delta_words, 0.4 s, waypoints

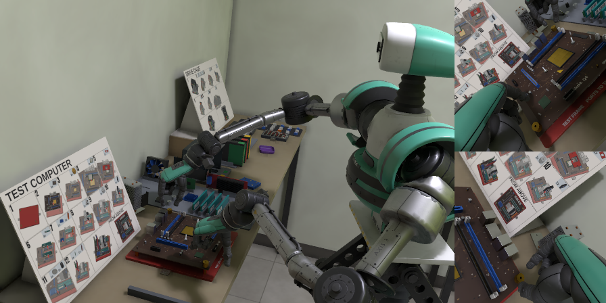R -112 676 1307, -3 100 -1, -97 -3 -23, 12, tips 15 29 125, 14 69 127, 6 43 74, -10 40 66, -22 39 59. L 19 677 1041, -2 100 2, 86 3 -50, 66, tips 13 8 123, 18 -102 125, 6 -43 74, -10 -41 65, -21 -40 59. Base. Camera 1565, 3 35 94, 100 -10 0

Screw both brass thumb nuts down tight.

R tipaway 0 open 4t500496501i499505501m500500500r500500500l500500500 L left 1 tipaway 0 open 6t501504500i498496498m500500501r500500500l500500500 B500500500
